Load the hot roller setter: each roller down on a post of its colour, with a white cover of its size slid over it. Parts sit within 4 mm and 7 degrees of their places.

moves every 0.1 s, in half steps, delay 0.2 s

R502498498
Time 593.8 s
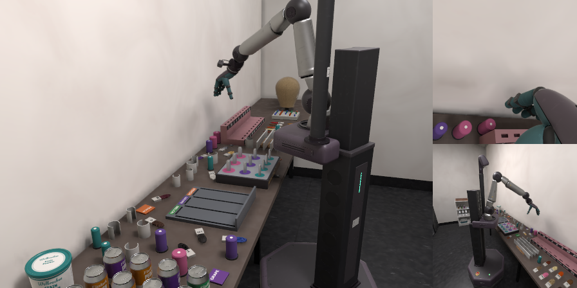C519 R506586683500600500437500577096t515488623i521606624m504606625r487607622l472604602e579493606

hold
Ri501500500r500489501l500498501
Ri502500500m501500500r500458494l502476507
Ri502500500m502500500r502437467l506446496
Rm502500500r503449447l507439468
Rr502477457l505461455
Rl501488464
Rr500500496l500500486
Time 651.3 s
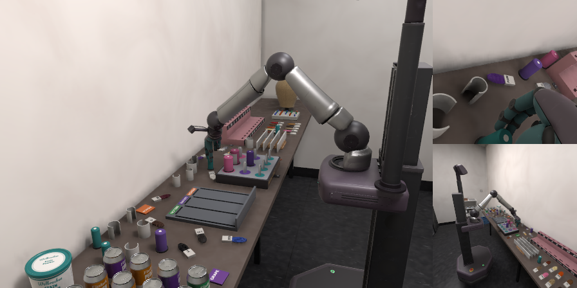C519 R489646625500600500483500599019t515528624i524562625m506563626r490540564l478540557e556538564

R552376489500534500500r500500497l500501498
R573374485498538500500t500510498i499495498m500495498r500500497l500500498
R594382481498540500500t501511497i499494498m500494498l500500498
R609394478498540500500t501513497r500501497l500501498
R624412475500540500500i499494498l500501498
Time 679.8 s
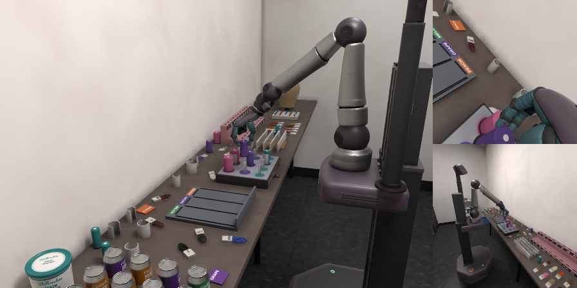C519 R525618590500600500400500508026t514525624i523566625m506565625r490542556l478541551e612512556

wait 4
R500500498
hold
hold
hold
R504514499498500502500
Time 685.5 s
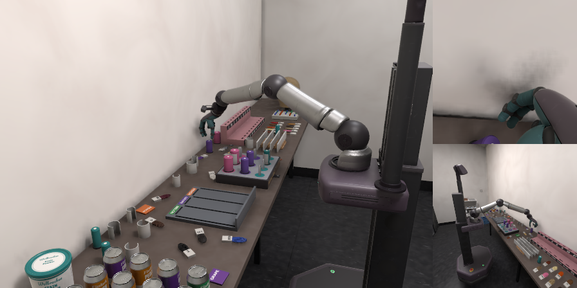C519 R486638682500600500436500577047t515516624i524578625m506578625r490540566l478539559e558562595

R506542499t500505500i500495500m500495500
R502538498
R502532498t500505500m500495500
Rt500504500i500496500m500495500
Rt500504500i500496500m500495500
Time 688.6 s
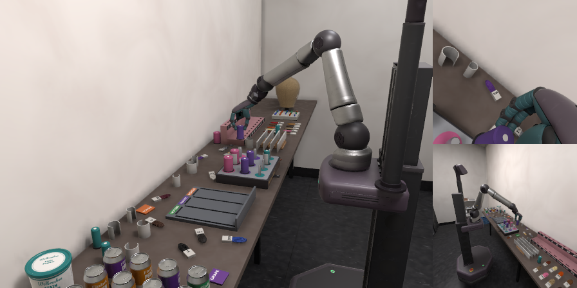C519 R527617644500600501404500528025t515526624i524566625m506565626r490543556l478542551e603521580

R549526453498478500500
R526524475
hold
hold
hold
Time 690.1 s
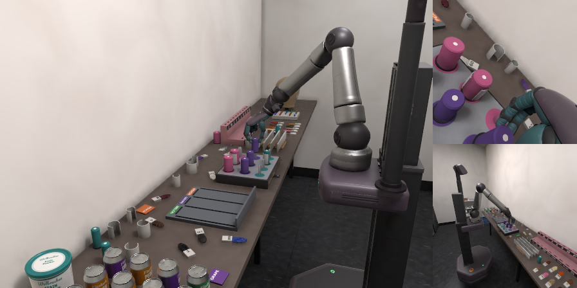C519 R541630630501600501400500509025t515526624i524566625m506565626r490543556l478542551e611520580

R500536498
R500524498
hold
hold
hold
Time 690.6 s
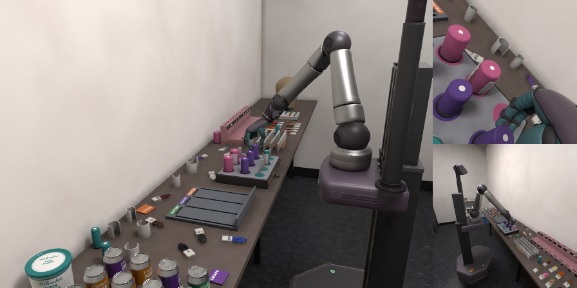C519 R541637630500600501400500509025t515526624i524566625m506565625r490543556l478542551e611523586

R500500500t500511497i499495499m500494498
R500498500t500504500i500498500m500498500
Rt500499500i500501500m500501500
R500494500t500497500i500503500m500503500
R500476500t500496500i500505500m500505500
R496454501t500493500i500509500m500510500r500498504l501498503
R470440506500508500500t500496500i500506500m500508500l500499503
R436440513500518500500t500497500i500504500r500498507l501498505
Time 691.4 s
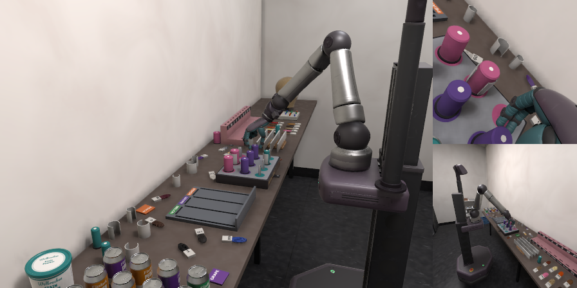C519 R540635631500600501400500509034t515521625i524570625m506569626r490543556l478542551e611523585

R399462521500526500500t500491500i500510500m500510500r500500504l500499503
R374486526500530500500r500500504
R360508523500532500500l500500502
R352518515500532500500r500500502
R350522503500532500500r500500502
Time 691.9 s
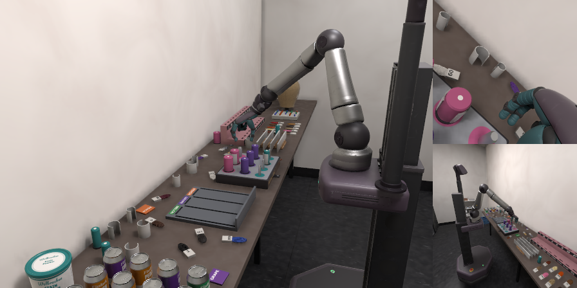C519 R525627634501600500402501522058t515511625i524584625m506583626r490541563l478540556e603521581

R349524488502532500500l500500502
R353524472502534500500r500499501
R355524459502534500500
R358524445502534502500
R364524436502532502500
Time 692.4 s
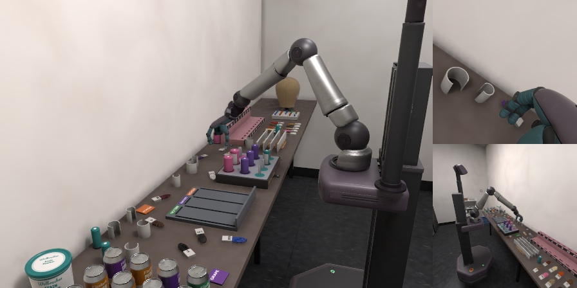C519 R497632633501600499410502543061t515509625i524585625m506584626r490541566l478540559e579528579

R377528433502530502500l501499500
R393532438502528500500
R422536453502522500500
R449536469502518500500
R477526485
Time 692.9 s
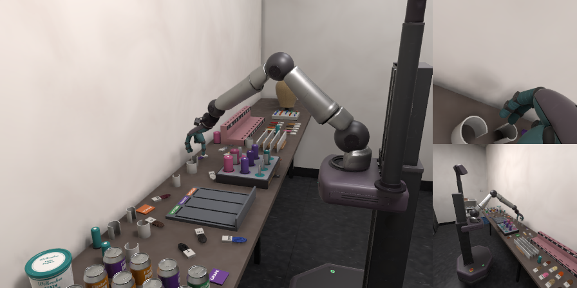C519 R472638622501600499420501560061t515509625i524585625m506585626r490540566l479539559e555538562

R491516492
R498506498
hold
hold
hold
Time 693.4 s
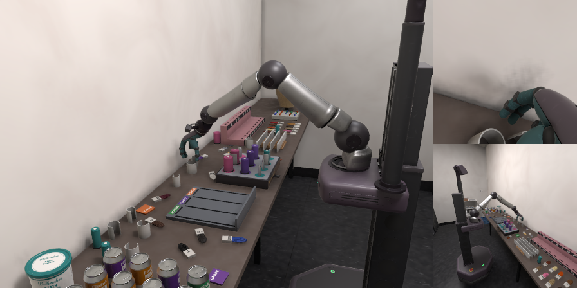C519 R467643619501600500424501565061t515509625i524585625m506584626r490540566l479539559e548544555

R504516501
R506534501500500502500t500504500i500495500m500495500
R506546501
R506546501t500504500i500495500m500495500
R504530501t500504500i500495500m500495500
R502516500t500504500i500495500m500494500
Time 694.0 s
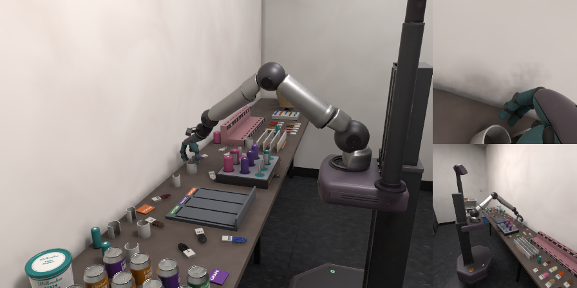C519 R468647619500600500424500565054t515512625i524580625m506580626r490540566l479539559e547546556

Rt500504500i500495500m500494500
Rt500504500i500495500m500494500
Rt499499500i500495500m500497500
Rt500503499i500499500m500498499
Rt500513498i499496499m500495498r500500498l500501499
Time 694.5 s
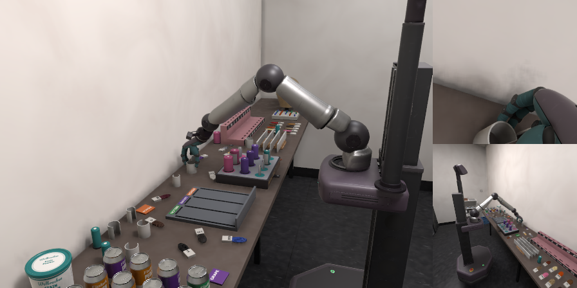C519 R468650619500600500424500565043t515515625i524574625m506573626r490540566l479539559e546548557

Rt502522496i499493498m500492497r500500497l500500497
Rt502523496i499491498m500490497l501500497
Rt502523496i499489498m500488497r500500497l501500497
R502494500r500500497
R502478500502502500500t501522495l500500498
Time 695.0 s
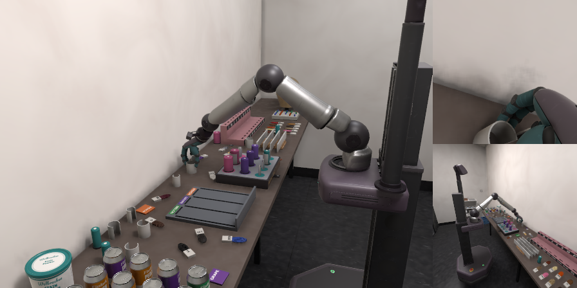C519 R468651619500600500424500565040t515518624i524573625m506572625r490540563l479539557e546548557

R504454499502508500500r500500497l500500498e503488468
R511426494500518500500e505478440
R523406489500530502500r500501497l500501498
R542398476500540502500
R562400466500546500500
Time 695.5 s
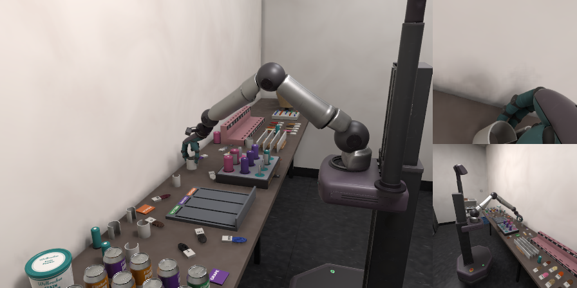C519 R468644619500600500428500569040t515518624i524573625m506572626r491540559l479539553e547546553

R579408456500550500500r499501499l500501499
R592420450500552500500
R602434444500552500500
R608444443500552500500t502522495r500501499l500501499
R611452440500552500500
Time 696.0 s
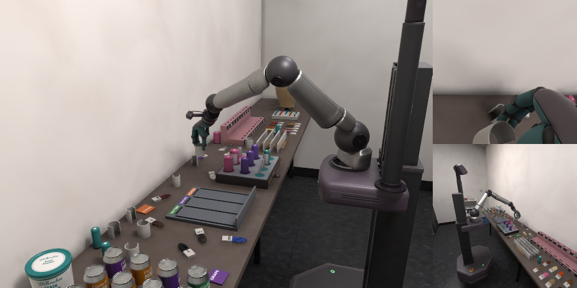C519 R481626611499600500452500588040t515518624i524573625m506572626r490541557l478541552e552539532

R613458442500552500500
R606472443500548498500
R596486451500542498500
R573504463500534498500
R548518478500526498500
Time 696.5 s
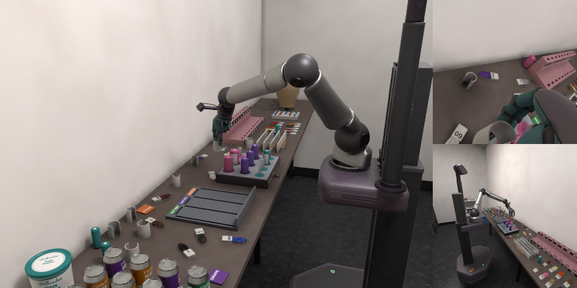C519 R501618600499600500484499599040t516518624i524573625m506572626r490542556l478542551e562535511

R527518489
hold
R506504499
hold
hold
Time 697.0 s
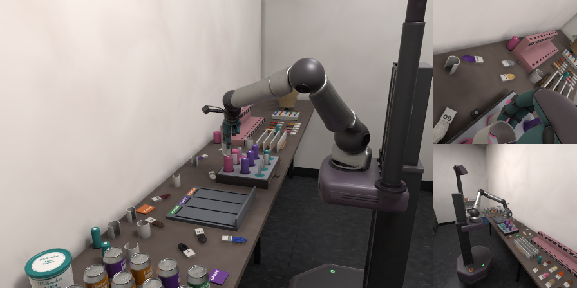C519 R509620596500600501498499600040t516518624i524573625m506572626r490542556l478542551e564538503

hold
R502514500498500500500
R503530503497498497500
R503542503
R503544503
R503544503
R502544500
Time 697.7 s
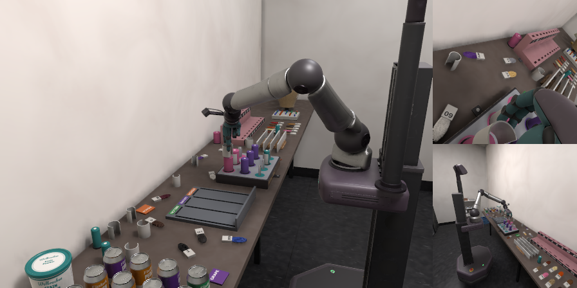C519 R509624596501600500497500600040t516518624i524573625m506572626r490542556l478542551e563539504

R502546500
R502548500
R502548500
R502546500e478528495
R502544500e480526496
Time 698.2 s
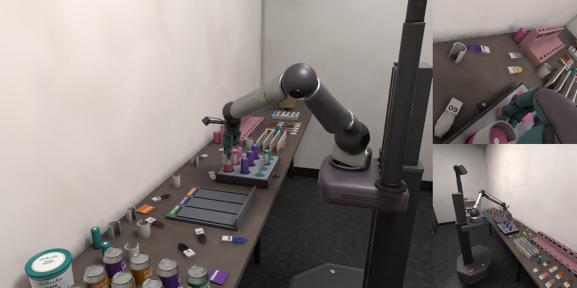C519 R509632596501600500497501600040t516518624i524573625m506572626r490542556l478542551e559542504

R502538500
R502528500
hold
hold
hold
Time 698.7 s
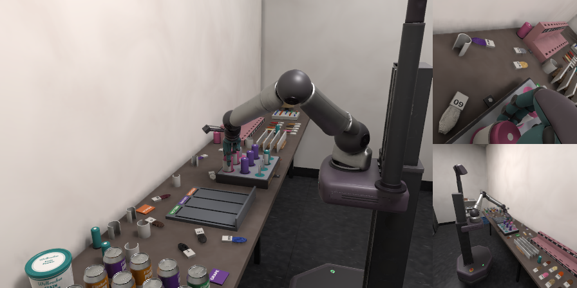C519 R509640597501600500497500600040t516517624i524573625m506572625r490542556l478542551e556546504

hold
R502504498t501517497i499492499m500492498r500501500
R502498498t500506499i500497499m500497499
Rt500499500i500501500m500501500r500499500
R502494500500500500500t500497500i500503500m500503500r500499500
R502476500t500495500i500505500m500504500
R500450498t500493500i499508500m500510500r500499504l500498504
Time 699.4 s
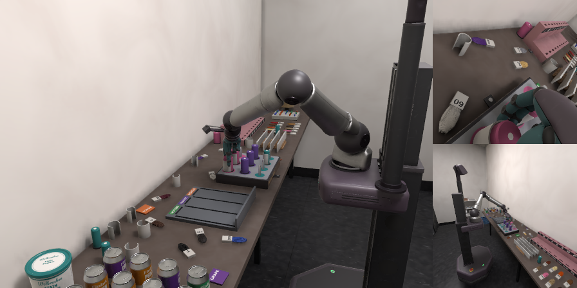C519 R509640596501600499497501600042t516517624i524574625m506573625r490542556l478542551e556546504

R489426483500490500500t500496500m500508500l500499503
R475414462500480500500t500501500i500502500m500503500r500499507l501498506
R454432431500466500500t500502500i500499500l500500503
R435458404500458502500r500500504l500500503
R420486385500452500500l500500502
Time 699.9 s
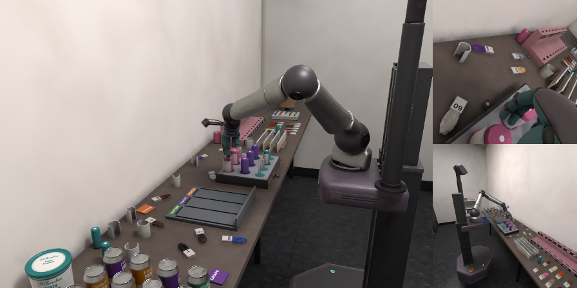C519 R508631594501600500493500600057t515511624i524582625m506582625r490541561l478540555e561542503

R414502377500450502500r500500502
R412510375500450500500
R413512373500448502500l501500501
R413512373500448502500
R413512373498448502500
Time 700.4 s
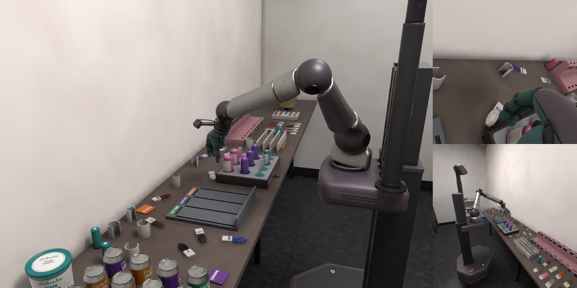C519 R493627573501600500464500593054t515512624i524581625m506581625r490540566l478540558e568538498

R413512373498450502500l500499501
R413512373500450500500
R413512373500450502500
R413512373500448502500
R413512373498448502500
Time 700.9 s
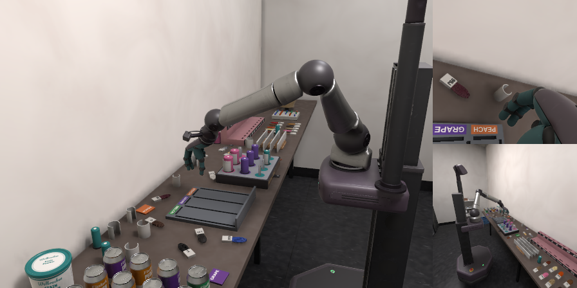C519 R476630549501600500434501575054t515512624i524581625m506581625r490540566l479539560e569539497

R415512373498450502500e466526505
R413512373498450502500
R413512373500450502500
R413512373500448500500
R414512375500450502500
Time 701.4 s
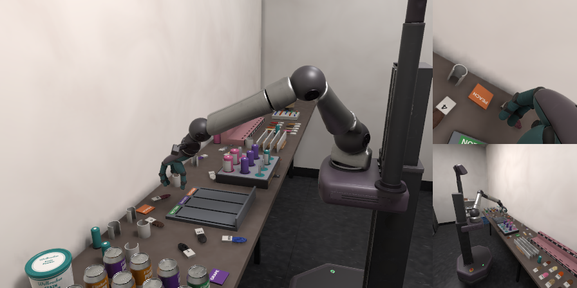C519 R458632524501600500413501549054t515512624i524581625m506581625r490540566l479539560e563543498

R421518383498452502500
R430524397498456502500
R449532424498464502500
R467534452500474502500
R483526476500484502500
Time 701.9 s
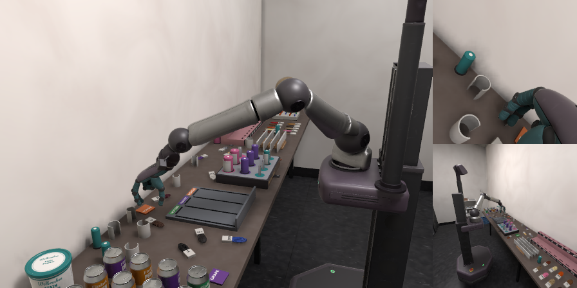C519 R442636500500600500402500518054t515512624i524581625m506581625r490540566l479539560e553553501

hold
hold
hold
hold
hold
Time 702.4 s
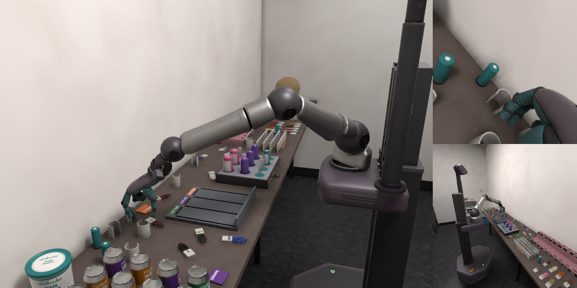C519 R437640493500600500400500506054t515512624i524581625m506581625r490540566l479539560e548558503

hold
hold
R503496503
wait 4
R502514502500504500500
R501528504500506500500
R501544504500506498500
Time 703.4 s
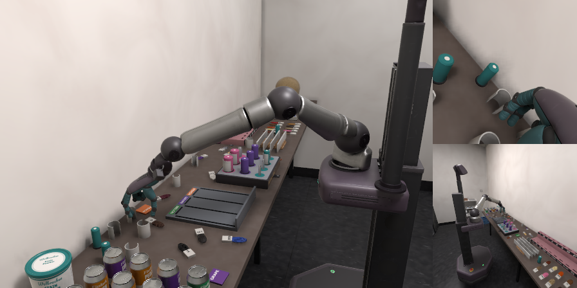C519 R437640493500600500400500506054t515512624i524581625m506581625r490540566l479539560e548557503

R502546502498506500500t500505500i500495500m500495500
R503544503
R503536503t500505500i500495500m500495500
R504524501500500500500t499504500i500495500m500495500
R502512500t499504500i500495500m500495500
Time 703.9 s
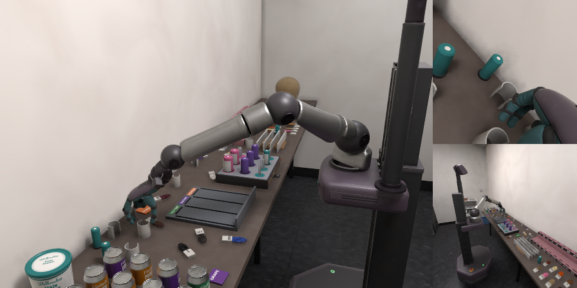C519 R437647494500600500400500509047t516515624i524577625m506577625r490540566l479539560e547562501

Rt500504500i500495500m500495500
Rt500504500i500495500m500495500
Rt500499500i500495500m500495500
Rt500504499i500499499m500498499
Rt501513498i499496499m500496498r500500498l500501498
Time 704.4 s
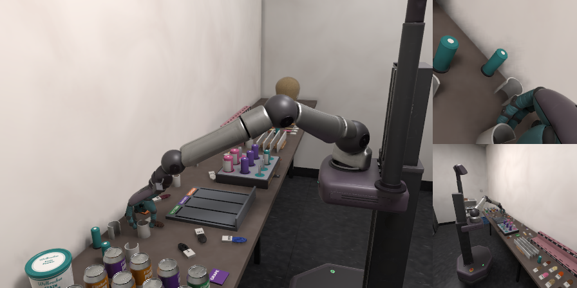C519 R437651494501600500400501509036t515520624i524571625m506571626r490540566l479539560e546563501

Rt502523495i499493498m500493497r500500497l501500497
Rt502522495i499491498m500491497l501500497
Rt502521495i499489498m500489497r500500497l501501497
R502494500r500500497l501500497
R503474503500502500500t501521495l500500498
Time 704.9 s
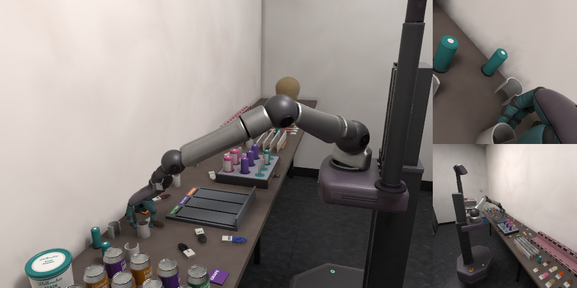C519 R437651494501600500400501509033t515522624i524570625m506570625r490540563l479539557e546563501

R505448505500506500500r500500497l500500498
R518416520500514500500
R532398540500522500500r500501497l500501498
R552394564500530500500e558426486
R567400586500534500500
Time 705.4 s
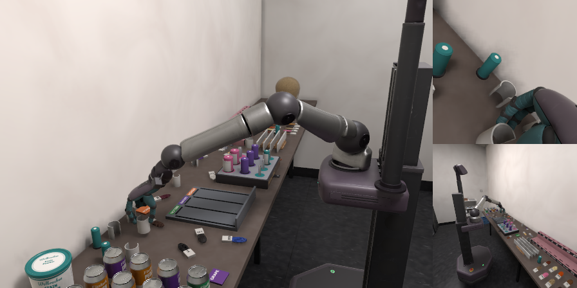C519 R438645495501600500401501512033t515522624i524570625m507569625r491540559l479540554e548560501

R579414601500536500500r499501499l500501499
R587426611500536500500
R590438615500536500500
R593444618500536500500r500501499l500501499
R595452621500536500500
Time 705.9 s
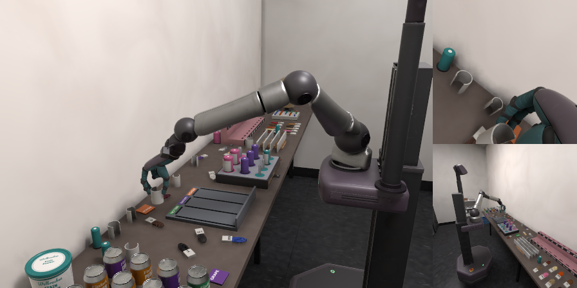C519 R450627510500600499406500533033t515522624i524570625m507569625r490542557l478541552e560544500

R596456623500536500500
R596462623500536498500
R598466625500536498500
R598472623500536498500e545468508
R598476625500536500500
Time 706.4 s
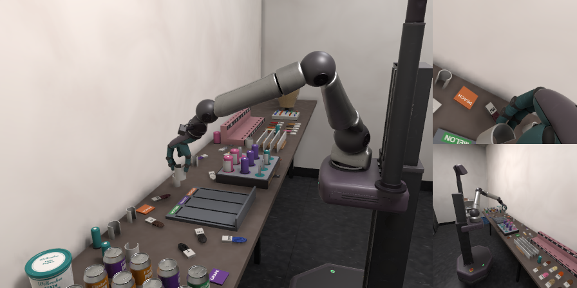C519 R467617533499600499416500555033t515522624i524570625m507569625r490542556l478542551e572532502

R598480623500536500500
R598482625500536500500
R598486625500536500500
R598488625500536498500
R600490626500536500500
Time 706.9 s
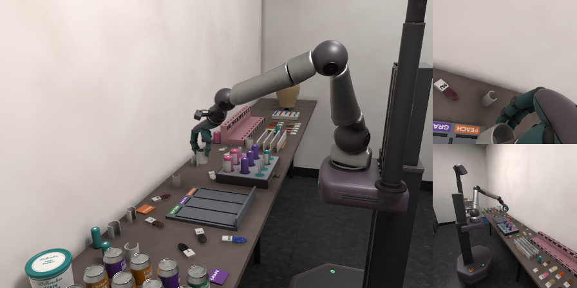C519 R486613557499600499432500573033t515522624i524570625m507569625r490542556l478542551e581526505

R600494626502536500500
R600496626502536500500
R598498625500536500500
R598500625500536498500
R600502626500536500500
